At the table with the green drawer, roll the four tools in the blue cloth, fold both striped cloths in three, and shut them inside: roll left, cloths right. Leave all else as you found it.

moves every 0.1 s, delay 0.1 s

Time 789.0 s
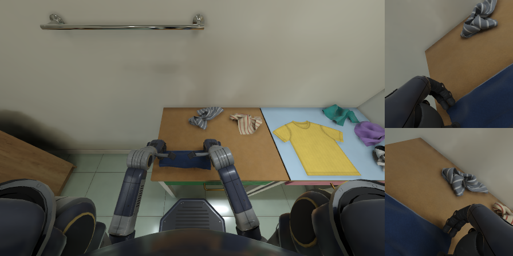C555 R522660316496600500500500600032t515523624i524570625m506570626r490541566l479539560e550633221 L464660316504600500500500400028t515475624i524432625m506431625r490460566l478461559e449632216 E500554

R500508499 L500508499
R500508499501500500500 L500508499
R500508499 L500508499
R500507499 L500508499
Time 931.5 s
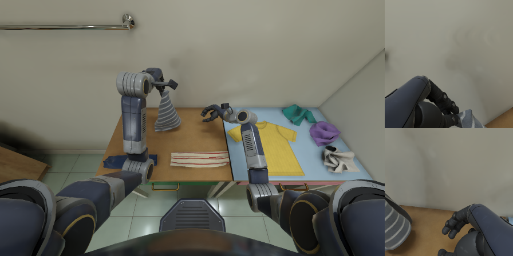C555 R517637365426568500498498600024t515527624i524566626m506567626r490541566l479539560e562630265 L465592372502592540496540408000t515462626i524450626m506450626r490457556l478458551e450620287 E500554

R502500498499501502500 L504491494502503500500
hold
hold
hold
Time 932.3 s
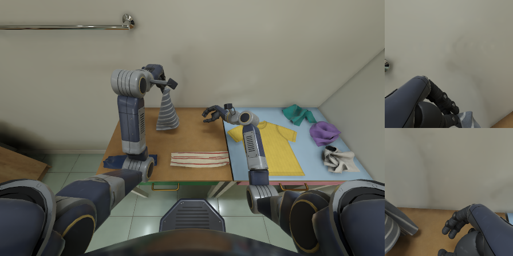C555 R518637365424565500500500600024t515527624i524566626m506567626r490541566l479539560e562630264 L467587369504591542492542410000t515462626i524450626m506450626r490457556l478458551e450619288 E500554

hold
hold
hold
hold
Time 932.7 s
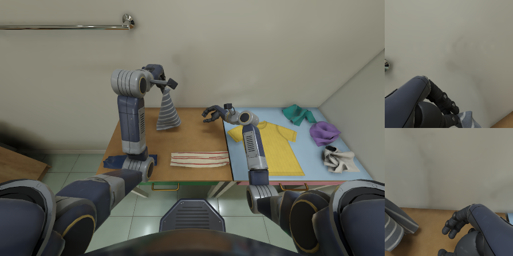C555 R518637365424565500500500600024t515527624i524566626m506567626r490541566l479539560e562630264 L467587369504591542492542410000t515462626i524450626m506450626r490457556l478458551e450619289 E500554

hold
hold
hold
hold
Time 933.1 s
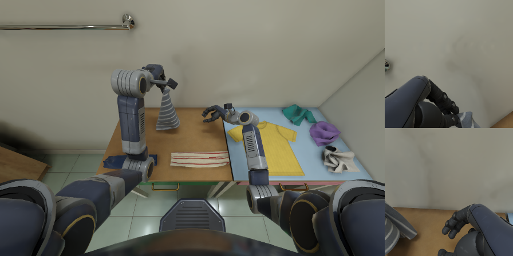C555 R518637365424565500500500600024t515527624i524566626m506567626r490541566l479539560e562630264 L467587369504591542492542410000t515462626i524450626m506450626r490457556l478458551e450619289 E500554

hold
hold
hold
hold
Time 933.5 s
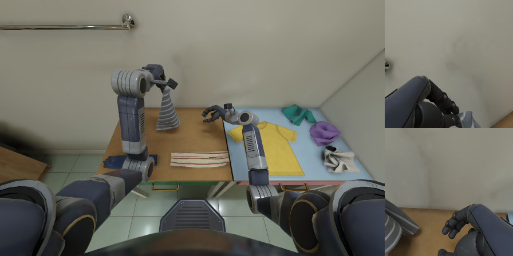C555 R518637365424565500500500600024t515527624i524566626m506567626r490541566l479539560e562630264 L467587369504591542492542410000t515462626i524450626m506450626r490457556l478458551e450619289 E500554

hold
hold
hold
hold
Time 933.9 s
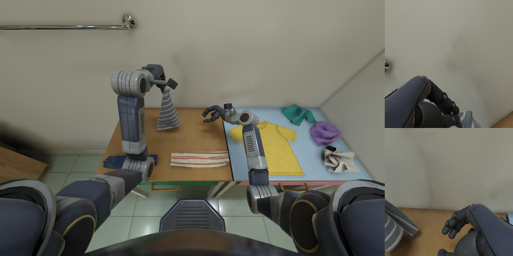C555 R518637365424565500500500600024t515527624i524566626m506567626r490541566l479539560e562630264 L467587369504591542492542410000t515462626i524450626m506450626r490457556l478458551e450619289 E500554

hold
hold
hold
hold
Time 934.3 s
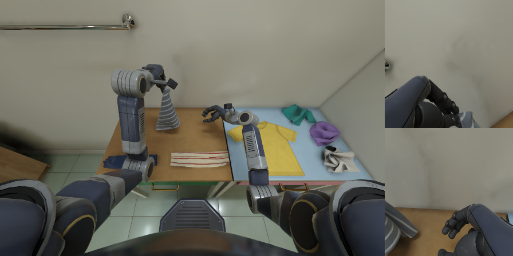C555 R518637365424565500500500600024t515527624i524566626m506567626r490541566l479539560e562630264 L467587369504591542492542410000t515462626i524450626m506450626r490457556l478458551e450619289 E500554

hold
hold
hold
hold
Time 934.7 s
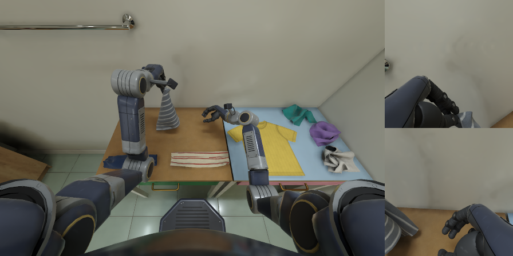C555 R518637365424565500500500600024t515527624i524566626m506567626r490541566l479539560e562630264 L467587369504591542492542410000t515462626i524450626m506450626r490457556l478458551e450619289 E500554

hold
hold
hold
hold
hold
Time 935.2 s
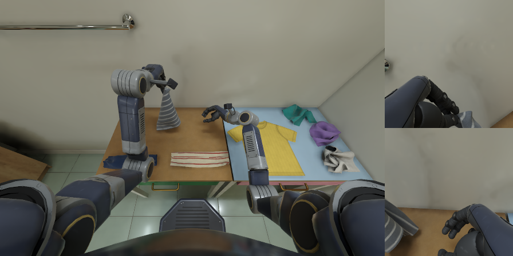C555 R518637365424565500500500600024t515527624i524566626m506567626r490541566l479539560e562630264 L467587369504591542492542410000t515462626i524450626m506450626r490457556l478458551e450619289 E500554

hold
hold
hold
hold
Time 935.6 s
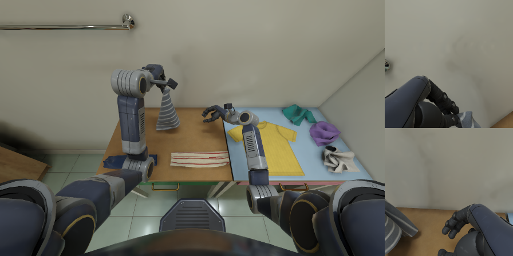C555 R518637365424565500500500600024t515527624i524566626m506567626r490541566l479539560e562630264 L467587369504591542492542410000t515462626i524450626m506450626r490457556l478458551e450619289 E500554

hold
hold
hold
hold
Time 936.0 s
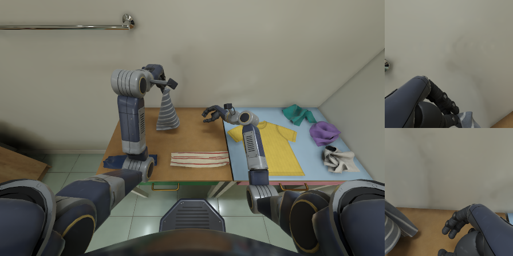C555 R518637365424565500500500600024t515527624i524566626m506567626r490541566l479539560e562630264 L467587369504591542492542410000t515462626i524450626m506450626r490457556l478458551e450619289 E500554

hold
hold
hold
hold
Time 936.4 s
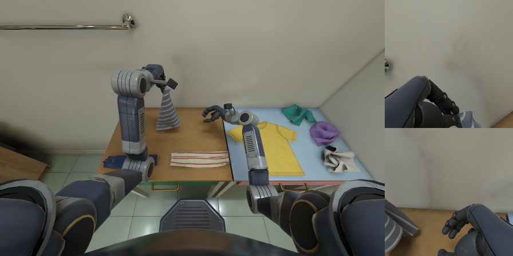C555 R518637365424565500500500600024t515527624i524566626m506567626r490541566l479539560e562630264 L467587369504591542492542410000t515462626i524450626m506450626r490457556l478458551e450619289 E500554

hold
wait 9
R499499499500500501500t500499500i500501500
R497499499500499502500t500491500i500509500m500509500
R494500500499498502500t500489500i500511500m500511500
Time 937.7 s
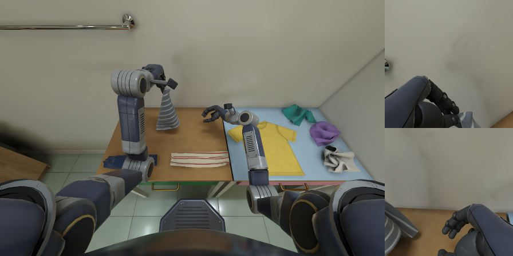C555 R517637365423564500500500600025t514527624i524567626m506567626r490541566l479539560e562630264 L467587369504591542492542410000t515462626i524450626m506450626r490457556l478458551e450619289 E500554

R488501501499497504500e504498506
R483502501500495506500
R481502502500494508500
R479502502499494508500
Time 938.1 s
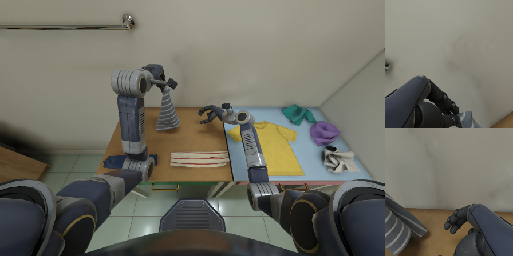C555 R511638365419558494493501600046t514516624i524577626m507578626r490541566l479539560e563629266 L467587369504591542492542410000t515462626i524450626m506450626r490457556l478458551e450619289 E500554

R480503502499495508500
R480502502499495508500
R480502501499494508500
R482502501500495507500
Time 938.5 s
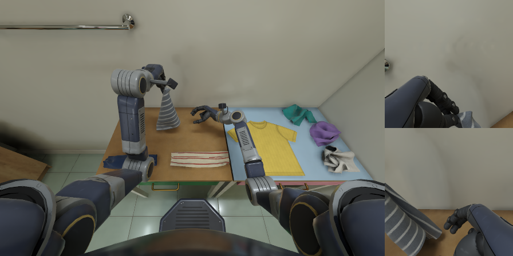C555 R503639366414549487486501599046t514516624i524577626m507578626r490541566l479539560e562628271 L467587369504591542492542410000t515462626i524450626m506450626r490457556l478458551e450619289 E500554

R487502501500497505500
R492501500500498503500
R496499499500499502500
R499499499
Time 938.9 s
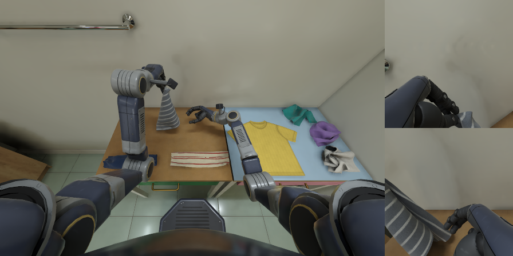C555 R497639367411541481479500598046t514516624i524577626m507578626r490541566l479539560e561627274 L467587369504591542492542410000t515462626i524450626m506450626r490457556l478458551e451619288 E500554

hold
hold
R497500498t501495500i500505500m500505500
R494501498500501500500
R489502496500502501500
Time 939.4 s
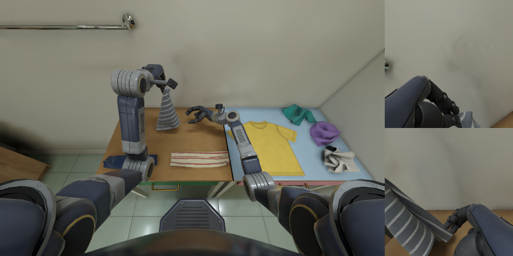C555 R496639367411541481480500598051t515514624i524580626m507580626r490541566l479539560e560627274 L467587369504591542492542410000t515462626i524450626m506450626r490457556l478458551e450619289 E500554

R485502495500503502500t500498500i500502500
R483503495500503502500
R483503495500503501500
R484502496500503501500
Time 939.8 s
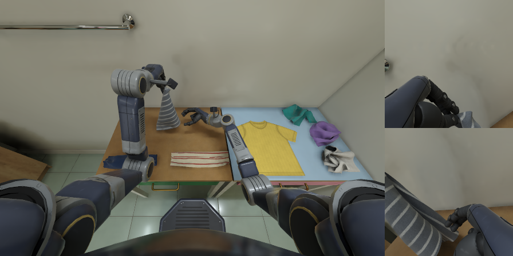C555 R489641365409538485484500599056t515511624i524583626m507582626r490541566l479539560e558628272 L467587369504591542492542410000t515462626i524450626m506450626r490457556l478458551e451619289 E500554

R485501496
R486500496
R487500497
R488500497
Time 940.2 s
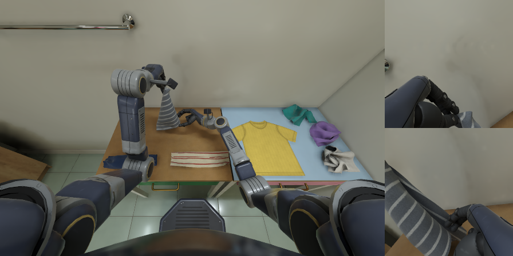C555 R482641364408538487486500599056t515511624i524583626m507582626r490541566l479539560e556629270 L467587369504591542492542410000t515462626i524450626m506450626r490457556l478458551e451619289 E500554

R489499498
R492499498
R495500498
hold
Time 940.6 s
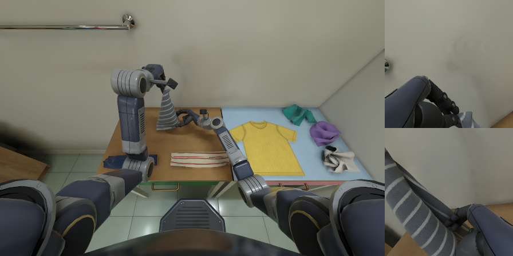C555 R478641364408538487486500599056t515511624i524583626m507582626r490541566l479539560e555628271 L467587369504591542492542410000t515462626i524450626m506450626r490457556l478458551e451619289 E500554

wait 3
Rt500505500i500496500m500495500
Rt500506500i500495500
Ri500495500m500495500
Rt500504500i500495500m500494500
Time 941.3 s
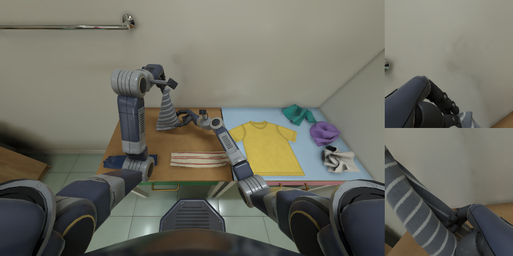C555 R478642363408538487486500599050t515514624i524580626m507579626r490541566l479539560e555628271 L467587369504591542492542410000t515462626i524450626m506450626r490457556l478458551e451619289 E500554

Rt500504500i500495500m500494500
Ri500494500m500494500
Rt500504500i500494500m500494500
Rt500504500i500494500m500494500
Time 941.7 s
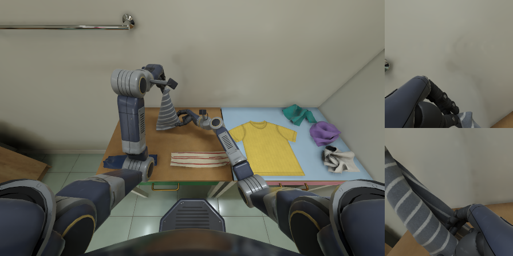C555 R478642363408538487486500599040t515519624i524574626m507573626r490541566l479539560e555628271 L467587369504591542492542410000t515462626i524450626m506450626r490457556l478458551e451619289 E500554

Rt500504500i500494500m500494500
Rt500504500i500494500m500494500
Rt500504500i500494500m500494500
R500499499t500504500i500494500m500494500
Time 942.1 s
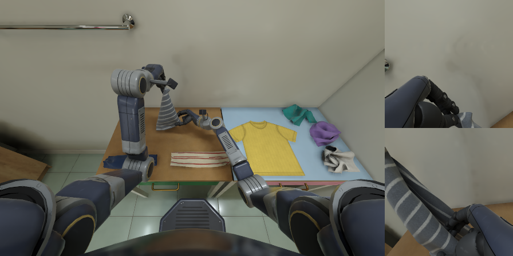C555 R478642363408538487486500599026t515524624i524566626m506564626r490541566l479539560e555628271 L467587369504591542492542410000t515462626i524450626m506450626r490457556l478458551e451619289 E500554

Rt500504500i500494500m500494500
Rt500504500i500494500m500494500
Rt499505500i500494499m500494499
Rt499505500i500493499m500494499
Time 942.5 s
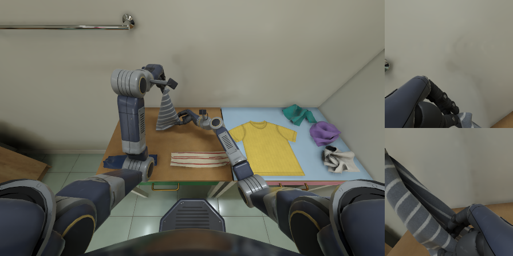C555 R478642363408538487486500599014t516528624i524558626m507557626r490541566l479539560e555628271 L467587369504591542492542410000t515462626i524450626m506450626r490457556l478458551e451619289 E500554

Rt500505500i500494500m500494500
Rt500505500m500495500
Rt500505500i500495499m500495500
Rt500505500i500495499
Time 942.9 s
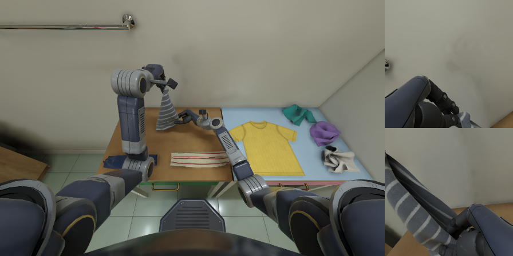C555 R478642363408538487486500599001t515534624i524551626m507549626r490541566l479539560e555628271 L467587369504591542492542410000t515462626i524450626m506450626r490457556l478458551e451619289 E500554

Rt500506500
Rt500508499
Rt500505498i499498499
Rt501510497i498496499m499495497r500500499l500501499
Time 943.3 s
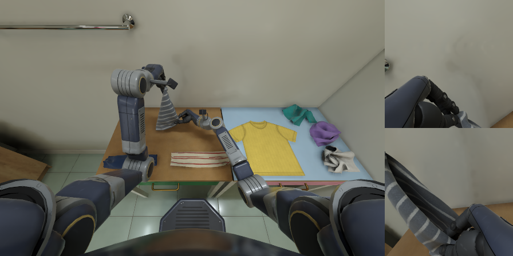C555 R478642363408538487486500599000t515536626i524548625m507549627r490541566l479539560e555628271 L467587369504591542492542410000t515462626i524450626m506450626r490457556l478458551e451619289 E500554

Rt501514496i498495498m499493496r500500497l501500497
Rl501500497
Rr500500497l501500497
Rt501513496r500500497l501500497
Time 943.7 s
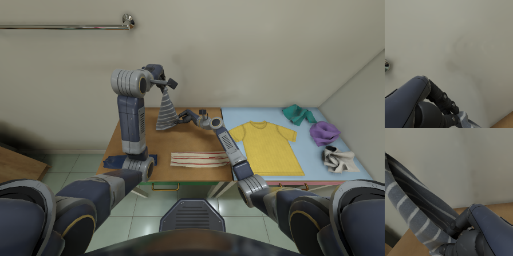C555 R478642363408538487486500599000t515536625i524548625m508549626r490541563l479539557e555628271 L467587369504591542492542410000t515462626i524450626m506450626r490457556l478458551e451619289 E500554

R499499499
Rr500500497l500500498
Rl500500498
Rr500501497l500501498
hold
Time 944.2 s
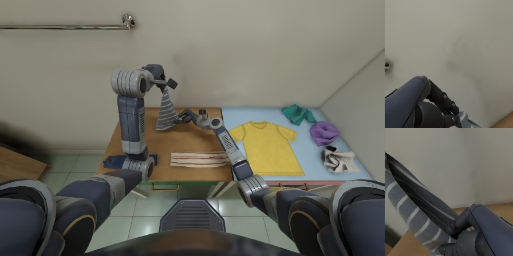C555 R477642363408538487486500599000t515536625i525548625m508549626r491540559l479539553e555628271 L467587369504591542492542410000t515462626i524450626m506450626r490457556l478458551e451619289 E500554

Rl500501499
R499499499r499501499l500501499
Rr499501499
Rl500501499
Rr500501499
hold
Rr500501499
R499500499
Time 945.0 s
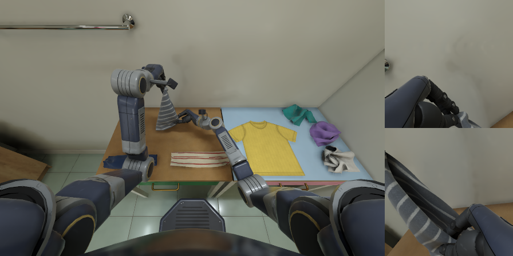C555 R477641363408538487486500599000t515536625i525548625m508549626r490542556l478541551e555628271 L467587369504591542492542410000t515462626i524450626m506450626r490457556l478458551e451619289 E500554

hold
hold
hold
R500499499
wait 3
R499499498
hold
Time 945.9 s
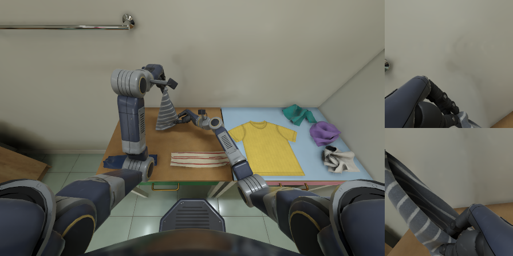C555 R477642364408538487486500599000t515536625i525548625m508549626r490543556l478541551e555628271 L467587369504591542492542410000t515462626i524450626m506450626r490457556l478458551e451619289 E500554

R500499499
hold
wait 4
R503498499500501499500
R507496499500502498500
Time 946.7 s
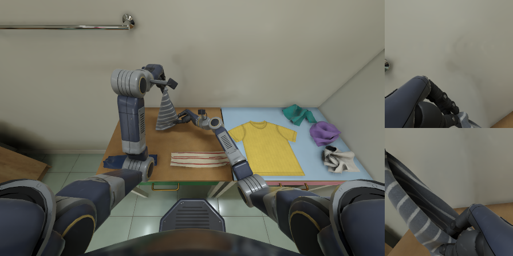C555 R477641363408538487486500599000t515536625i525548625m508549626r490543556l478541551e555628271 L467587369504591542492542410000t515462626i524450626m506450626r490457556l478458551e451619289 E500554

R512494499501502496500 L501499499500499499500
R517492500502503495500
R520490501502504494500 L500500499500499499500
R521489500502504493500 L500500499500499498500
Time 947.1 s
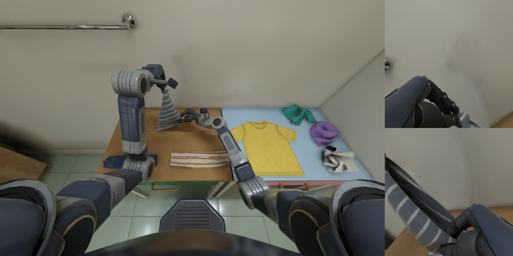C555 R482639364410543491490499599000t515536625i525548625m508549626r490543556l478541551e556629269 L468587369504591542493542410000t515462626i524450626m506450626r490457556l478458551e451619289 E500554

R521489500503504492500
R520489500503504492500 L501499498500499499500
R519487501503504492500 L501499499500499499500
R519486501503504491500 L500499499500499499500
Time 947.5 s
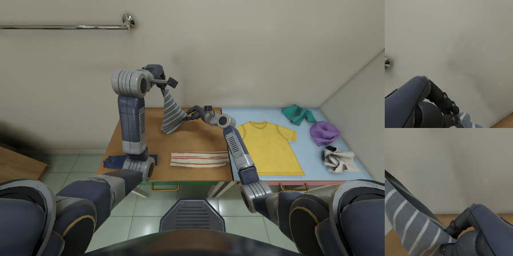C555 R490636365415552498495496600000t515536625i525548625m508549626r490543556l478541551e558630266 L468587370505591542495542410000t515462626i524450626m506450626r490457556l478458551e451619288 E500554

R519486501503505491500 L500499499500499499500
R518485500504505491500 L500499499500499499500
R517485500504505490500 L500499499500499499500
R516484501504505490500 L500499499500499498500
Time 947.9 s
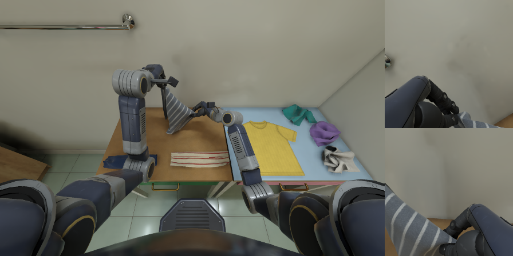C555 R500630366424564508502491600000t515536625i525548625m508549626r490543556l478541551e558630266 L468587370506591542497542409000t515462626i524450626m506450626r490457556l478458551e451619288 E500554

R515482501504504490500
R514481501504504489500e506496508 L500500499500499499500
R513480501505504489500 L501500498500499499500
R513480500505504489500 L501499498500499499500
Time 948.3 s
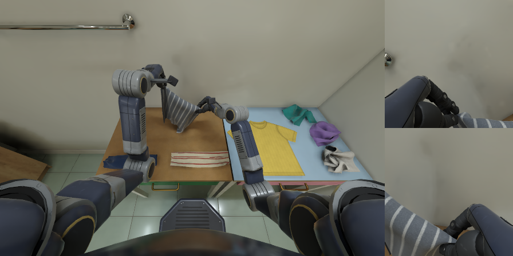C555 R507624367434574516507485599000t515536625i525548625m508549626r490543556l478541551e560629268 L468587370508590542499542409000t515462626i524450626m506450626r490457556l478458551e452619288 E500554

R512481500504504489500 L500499499500499499500
R511480500504504489500 L500499499500499498500
R509479500504504489500 L500500499
R508478501504503489500 L500500499500499499500
